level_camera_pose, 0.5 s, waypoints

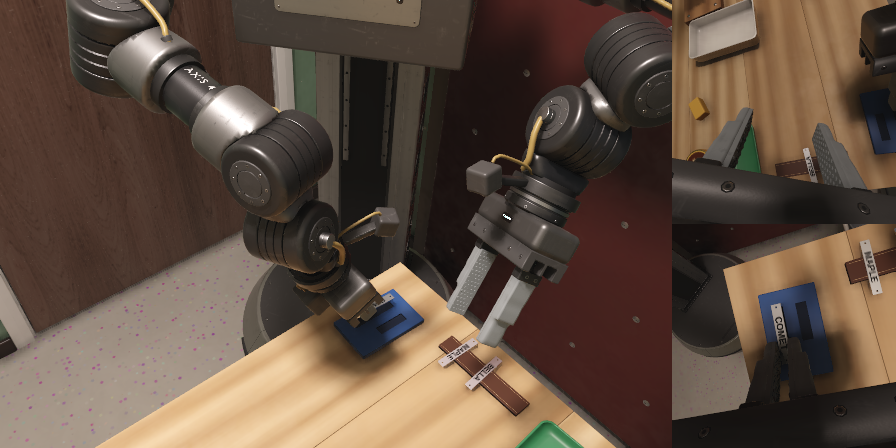R 34 627 508, 37 89 27, 58 0 -81, 9. L 144 520 406, -43 77 -47, -26 39 88, 60. Camera 668, 0 69 72, 100 0 0
R509657377537589527558500419009 L536630352457577453474539588060

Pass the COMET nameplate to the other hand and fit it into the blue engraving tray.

R508660377537589527558500419007
